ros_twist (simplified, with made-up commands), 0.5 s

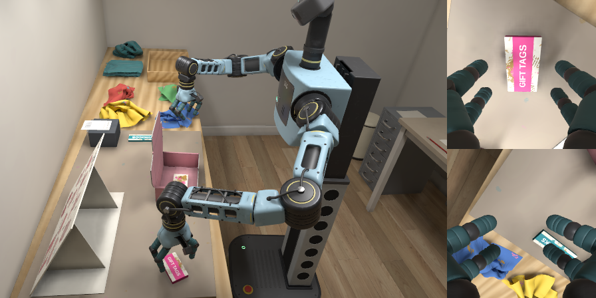R 456 -221 962, -1 0 -100, 70 71 -1, 47, tips 19 -32 116, 19 32 115, -19 32 116, -19 -32 115. L 454 422 869, -1 0 -100, 87 49 -1, 73, tips 18 45 131, 19 -45 131, -19 -45 131, -19 45 131. Base. Camera 403 1037 1669, -8 -82 -57, -100 4 8

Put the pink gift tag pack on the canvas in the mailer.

right_twist: {linear: {x: 0.000, y: 0.000, z: -0.001}, angular: {x: 0.00, y: 0.00, z: 0.00}}
right_gripper: {position: 0.047}
right_thumb: {thumb_x: 0.000, thumb_y: 0.000, thumb_z: 0.000}
right_index: {index_x: 0.000, index_y: 0.000, index_z: 0.000}
right_middle: {middle_x: 0.000, middle_y: 0.000, middle_z: 0.000}
right_ring: {ring_x: 0.000, ring_y: 0.000, ring_z: 0.000}
left_twist: {linear: {x: -0.001, y: 0.001, z: -0.059}, angular: {x: 0.00, y: 0.00, z: 0.01}}
left_gripper: {position: 0.066}
left_thumb: {thumb_x: 0.000, thumb_y: -0.006, thumb_z: 0.000}
left_index: {index_x: 0.000, index_y: 0.006, index_z: 0.000}
left_middle: {middle_x: 0.000, middle_y: 0.006, middle_z: 0.000}
left_ring: {ring_x: 0.000, ring_y: -0.006, ring_z: 0.000}
cmd_vel: {linear: {x: 0.000, y: 0.000}, angular: {z: 0.000}}
